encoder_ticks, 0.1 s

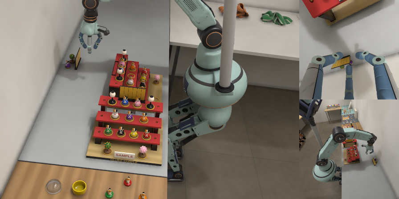R joints -10 27 80 -4 62 -26, 540 86 906, 1 -3 -100, 79 61 -1, 38, tips 0 -27 147, 23 14 146, -23 13 146. Torso joints 171. Base. Camera 280 1530 1808, -3 -77 -63, -99 -5 11
1937,2360,2958,2002,2751,1753,38,0,-27,147,23,14,146,-23,13,146,171,0,0,2048

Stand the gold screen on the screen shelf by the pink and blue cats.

1984,2432,2861,1997,2765,1907,38,0,-27,147,23,14,146,-23,13,147,171,0,0,2048
